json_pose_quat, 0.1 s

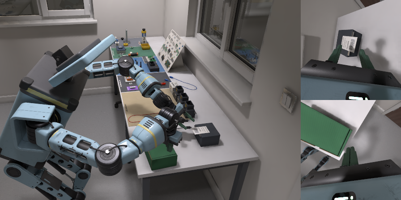R 628 -185 901, 8 12 -99, 81 -59 0, 0. L 760 58 868, 76 -22 -61, -64 -11 -76, 54. Base. Camera 498 -1103 1746, 3 85 -53, 100 -3 1
{"right": {"position": [0.628, -0.185, 0.901], "rotation": [0.034, -0.888, -0.454, -0.065], "gripper": 0.000}, "left": {"position": [0.760, 0.058, 0.868], "rotation": [0.213, -0.633, 0.634, -0.390], "gripper": 0.054}, "base": [0.000, 0.000, 0.000]}

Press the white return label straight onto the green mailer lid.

{"right": {"position": [0.628, -0.184, 0.901], "gripper": 0.005}, "left": {"position": [0.769, 0.058, 0.861], "rotation": [0.213, -0.634, 0.633, -0.390]}}
